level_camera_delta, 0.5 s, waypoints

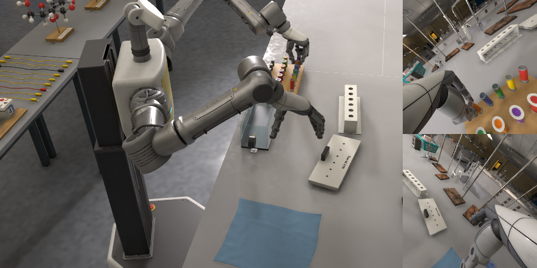R 176 881 1115, 0 100 0, 100 0 1, 104, tips 9 -10 133, 25 112 135, 7 113 135, -11 113 131. L 300 1103 1867, 0 100 0, -96 0 28, 4, tips 16 -35 135, 17 -64 136, 7 -47 80, -11 -43 71. Base. Camera 1184, -6 61 79, 100 9 0

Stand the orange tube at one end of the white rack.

R500500500500500500500 L503427492499500500496t501484495i502515495m500500494r500500495 B500500500
